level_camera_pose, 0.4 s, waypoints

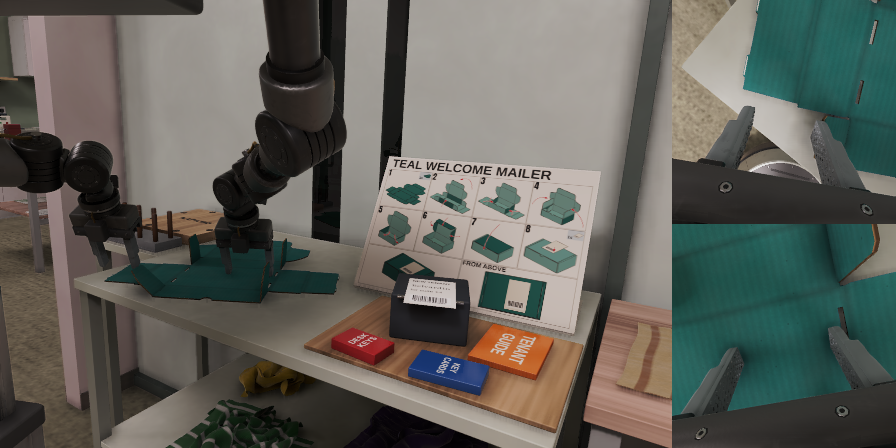R -181 333 1023, 3 92 38, 100 0 -8, 82. L -423 292 929, 2 93 37, 100 1 -8, 54. Base. Camera 350, 1 22 98, 100 -3 0
R455583506503592538600500492082 L394573482502593537600501492054 B500500500

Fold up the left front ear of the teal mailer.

R455586506503593537600500492082 L408574482503593537600500492055
